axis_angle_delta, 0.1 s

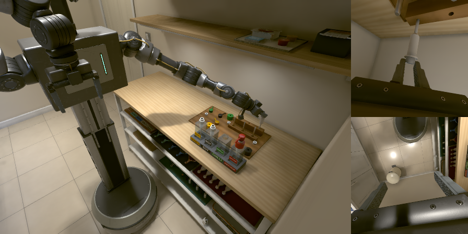R 373 -103 510, 0 0 -100, 0 100 0, 110. L 639 760 166, 45 69 -57, -84 54 0, 20. Base. Camera 947 -195 819, -60 51 -61, 66 75 -2

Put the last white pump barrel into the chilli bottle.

right position: 0.0 0.0 0.0
left position: 0.0 0.0 2.3; gripper: 1.4
base: 0.0 0.0 0.0
